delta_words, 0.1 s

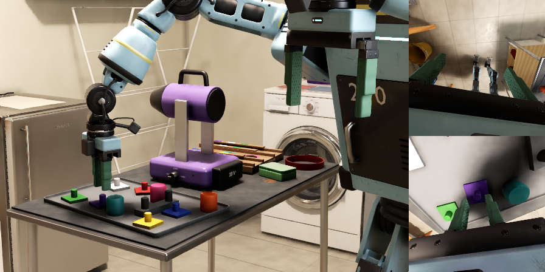R -246 424 1499, 0 100 0, 60 0 -80, 31. L 162 124 839, 0 100 0, -61 0 79, 110. Base. Camera 483, 0 20 98, 100 0 0

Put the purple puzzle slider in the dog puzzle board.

R down 18 tipaway 0 L right 0 B500500500
